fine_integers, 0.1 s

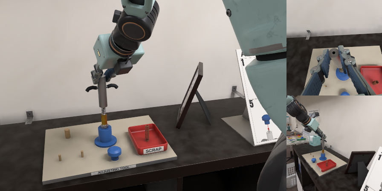R 632 124 225, 75 20 -63, 26 -96 0, 23. Camera -97 190 466, 90 -22 -38, -25 -97 -1
63240,12362,22490,-27169,-3662,-12869,2268

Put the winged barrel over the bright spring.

63236,12388,20777,-27177,-3664,-12883,1339
